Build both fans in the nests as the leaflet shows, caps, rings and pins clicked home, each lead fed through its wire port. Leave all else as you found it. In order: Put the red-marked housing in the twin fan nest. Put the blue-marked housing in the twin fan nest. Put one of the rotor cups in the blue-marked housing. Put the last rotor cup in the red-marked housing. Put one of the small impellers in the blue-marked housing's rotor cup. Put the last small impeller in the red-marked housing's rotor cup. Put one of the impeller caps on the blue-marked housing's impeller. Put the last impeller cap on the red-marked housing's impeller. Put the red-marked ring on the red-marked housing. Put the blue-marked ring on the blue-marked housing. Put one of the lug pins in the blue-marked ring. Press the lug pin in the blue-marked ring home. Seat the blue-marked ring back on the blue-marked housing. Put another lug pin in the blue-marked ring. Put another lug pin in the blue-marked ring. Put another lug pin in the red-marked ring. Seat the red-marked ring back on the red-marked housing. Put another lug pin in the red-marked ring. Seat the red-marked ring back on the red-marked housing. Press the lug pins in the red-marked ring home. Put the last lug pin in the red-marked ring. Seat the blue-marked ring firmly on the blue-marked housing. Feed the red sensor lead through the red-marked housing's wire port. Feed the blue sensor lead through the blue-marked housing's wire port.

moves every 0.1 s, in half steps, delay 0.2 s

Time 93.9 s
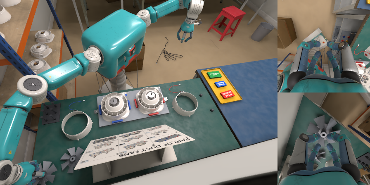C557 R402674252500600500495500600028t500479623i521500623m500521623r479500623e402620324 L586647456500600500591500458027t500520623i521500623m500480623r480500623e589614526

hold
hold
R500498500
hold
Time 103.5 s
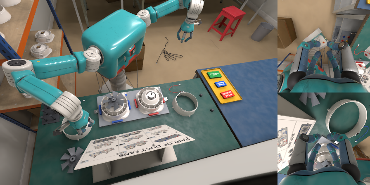C557 R445660299502600502495498600028t500479623i521500623m500521623r479500623e386614341 L586647457500600500591500458027t500520623i521500623m500480623r480500623e589614526

R452530415
R465532420
R483532429
R500532453
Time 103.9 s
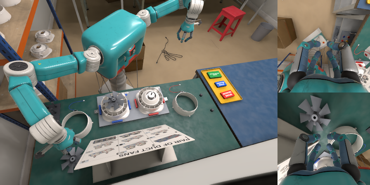C557 R433666280500600501495499600028t500479623i521500623m500521623r479500623e389616337 L586647457500600500591500458027t500520623i521500623m500480623r480500623e589614526

R509528477
R508516491
hold
hold
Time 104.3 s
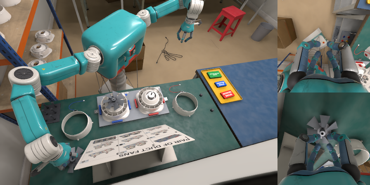C557 R432674269500600501495499600028t500479623i521500623m500521623r479500623e395617331 L586647457500600500591500458027t500520623i521500623m500480623r480500623e589614526

hold
hold
hold
hold
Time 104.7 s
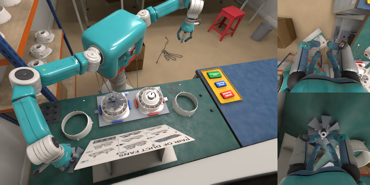C557 R432674269500600500495500600028t500479623i521500623m500521623r479500623e395617331 L586647457500600500591500458027t500520623i521500623m500480623r480500623e589614526

R500518500
R501542502
R501550502
R500542500
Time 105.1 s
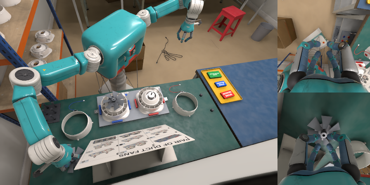C557 R432678269500600500495500600028t500479623i521500623m500521623r479500623e395617331 L586647457500600500591500458027t500520623i521500623m500480623r480500623e589614526

R498524501
hold
Rt500499501
Ri502500500
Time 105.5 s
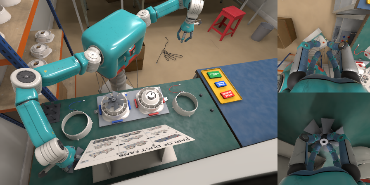C557 R433685269500600500495500600027t500480622i520500623m500521623r479500623e396617330 L586647457500600500591500458027t500520623i521500623m500480623r480500623e589614526

Rt500498501
hold
Rt500498501i502500501
Ri502500501
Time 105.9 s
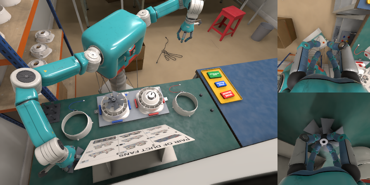C557 R432685269500600499495501600027t500480623i520500622m500521623r479500623e396617330 L586647457500600500591500458027t500520623i521500623m500480623r480500623e589614526

Rt500502501i498500501m500497500r503500500
Rt500504501i497500501m500496501r504500501
Ri496500500r504500500
Rt500505500i495500500m500495500r505500500
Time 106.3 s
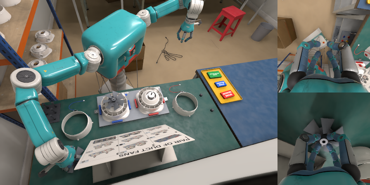C557 R432685269500600499495501600026t500480623i520500623m500520623r480500623e396617330 L586647457500600500591500458027t500520623i521500623m500480623r480500623e589614526

Rt500506500i495500500m500494500r506500500
R501502502500500500500t500500499i495500500m500496500r501500500
Rt500503498i496500498m500495497r504500498
Rt500506496i491500495m500490494r509500495
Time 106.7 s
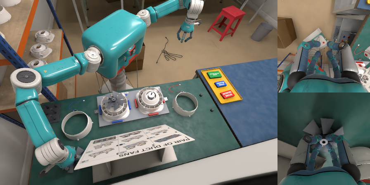C557 R433685269500600500495500600018t500485624i516500624m500516624r484500624e396618330 L586647457500600500591500458027t500520623i521500623m500480623r480500623e589614526

R500498500t500508497i491500495m500489494r511500495
R498478501m500490495r510500495
R495454504
R485428513
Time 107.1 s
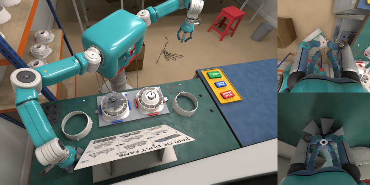C557 R433685269500600500495500600017t500485623i515500623m500515623r485500623e396617330 L586647456500600500591500458027t500520623i521500623m500480623r480500623e589614526

R478412523e473496524
R485414538
R499424555
R523434566
